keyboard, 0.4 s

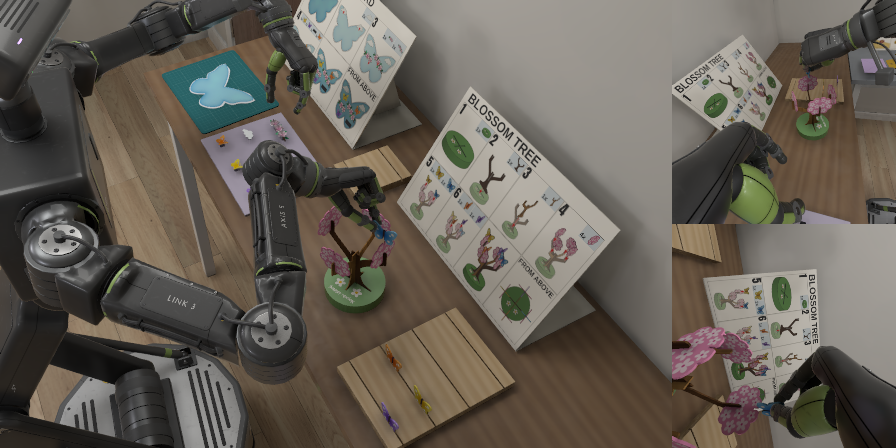R 63 917 793, 56 73 -39, 66 -11 75, 0, tips 15 38 124, 17 51 125, 7 45 65, -10 42 57, -22 41 52. L -103 891 1078, -26 88 -39, -86 -3 50, 29, tips 15 -17 124, 15 -77 126, 6 -43 74, -10 -40 66, -21 -39 59. Base. Camera 1144, 0 76 65, 100 0 0

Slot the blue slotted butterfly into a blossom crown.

R> d1 f13
